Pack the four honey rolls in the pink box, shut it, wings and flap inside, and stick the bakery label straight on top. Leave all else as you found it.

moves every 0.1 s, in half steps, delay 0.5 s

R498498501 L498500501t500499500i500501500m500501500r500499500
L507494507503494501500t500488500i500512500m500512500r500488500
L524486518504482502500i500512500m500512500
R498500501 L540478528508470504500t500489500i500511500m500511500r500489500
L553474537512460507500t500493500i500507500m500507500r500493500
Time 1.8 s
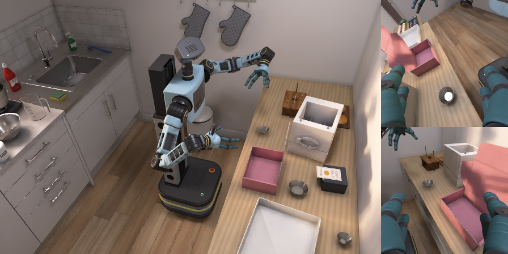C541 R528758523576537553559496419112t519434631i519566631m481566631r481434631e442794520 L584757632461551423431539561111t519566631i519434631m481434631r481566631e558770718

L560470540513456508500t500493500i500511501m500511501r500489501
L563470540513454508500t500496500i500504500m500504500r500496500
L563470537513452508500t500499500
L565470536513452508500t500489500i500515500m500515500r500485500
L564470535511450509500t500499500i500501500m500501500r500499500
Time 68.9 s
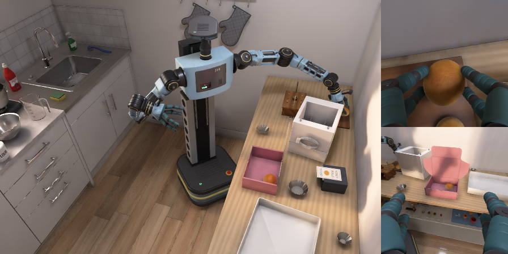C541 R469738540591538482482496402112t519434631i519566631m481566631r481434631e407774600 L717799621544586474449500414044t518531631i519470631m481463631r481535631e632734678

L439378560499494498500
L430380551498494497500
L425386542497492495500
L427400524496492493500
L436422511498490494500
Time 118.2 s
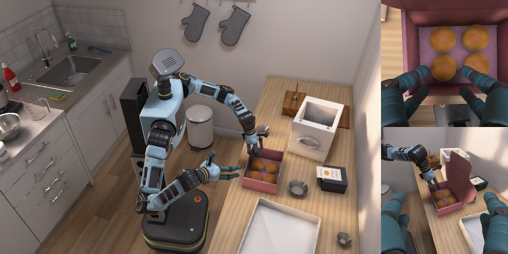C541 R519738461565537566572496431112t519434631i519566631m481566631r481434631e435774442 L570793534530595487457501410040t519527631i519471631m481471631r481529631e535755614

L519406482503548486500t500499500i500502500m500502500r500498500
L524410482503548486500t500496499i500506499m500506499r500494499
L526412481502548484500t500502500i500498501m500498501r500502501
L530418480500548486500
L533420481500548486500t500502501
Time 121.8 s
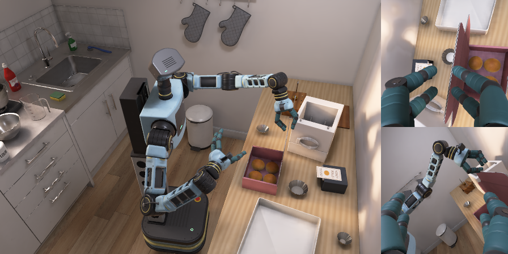C541 R527716473547491588561576475112t519434631i519566631m481566631r481434631e443770438 L599739516523586454408535519021t519519631i519481631m481481631r481519631e538723593

R652488421669416657500
R671522406680416659500
R677544402687428652500
R657546415674454632500
R622534448642480610500
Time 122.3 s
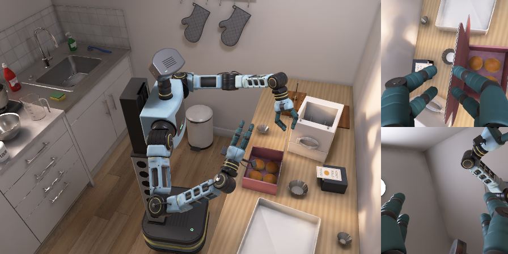C541 R544698467544444571472566570112t519434631i519566631m481566631r481434631e453766434 L599739516523586454408535519021t519519631i519481631m481481631r481519631e538723593

R580522490607496592500e542502508
R548520528580498584500e547512517
R523528557561490582500e550516522
R510548573554482585500e552510521
R507578577553476592500e552494513
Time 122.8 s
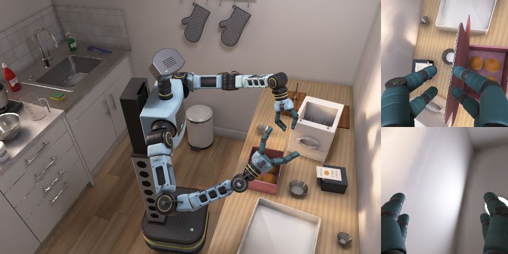C541 R577703449580446525441431541112t519434631i519566631m481566631r481434631e461761432 L599739516523586454408535519021t519519631i519481631m481481631r481519631e538723593

R509612568560476604500e551476505
R507638551564482616500e547458495
R494650530564492623500e541446490
R476642511561502621500e534440487
R458620499551508610500e527442487
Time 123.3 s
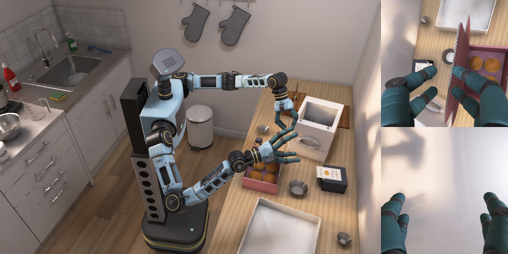C541 R585714458599497516498400493112t519434631i519566631m481566631r481434631e470762436 L599739516523586454408535519021t519519631i519481631m481481631r481519631e538723593

R448592491541512595500e522450490
R447566489531512580500e516458492
R455542489524512561500e514468496
R466526492514508543500e511476498
hold
